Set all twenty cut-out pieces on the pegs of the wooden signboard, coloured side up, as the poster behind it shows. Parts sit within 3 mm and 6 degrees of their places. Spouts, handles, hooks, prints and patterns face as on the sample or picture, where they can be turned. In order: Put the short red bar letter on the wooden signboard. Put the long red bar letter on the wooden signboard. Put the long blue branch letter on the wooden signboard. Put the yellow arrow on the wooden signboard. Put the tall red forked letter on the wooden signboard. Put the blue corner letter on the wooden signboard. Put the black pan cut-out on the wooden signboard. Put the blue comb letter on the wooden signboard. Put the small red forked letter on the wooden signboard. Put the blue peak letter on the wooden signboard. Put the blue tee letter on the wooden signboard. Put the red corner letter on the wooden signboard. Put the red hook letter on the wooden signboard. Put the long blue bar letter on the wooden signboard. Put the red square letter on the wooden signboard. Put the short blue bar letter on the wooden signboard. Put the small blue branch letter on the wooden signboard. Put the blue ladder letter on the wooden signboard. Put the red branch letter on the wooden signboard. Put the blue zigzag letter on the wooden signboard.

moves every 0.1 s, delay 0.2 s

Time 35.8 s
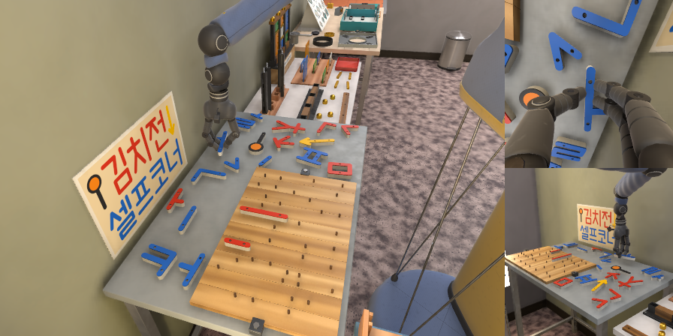C538 R469661498494600500400494506009t500485676i515516678m485517678e551537566

R552497468500477499500e507498507
R553499467500477499500e506500506
R554500466500477499500e504502504
R554500466500477499500e502503502
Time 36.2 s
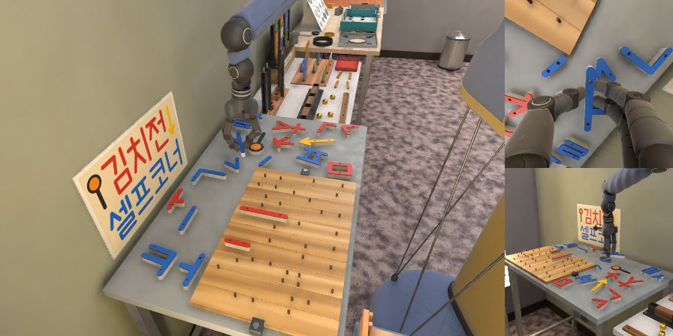C538 R493658485493600499405493470009t500485676i515516678m485517678e555535570

R553499467500477499500e500503500
R554500467500477499500e498504498
R554500467500477499500e496507495
R553500466500477499500e492505492
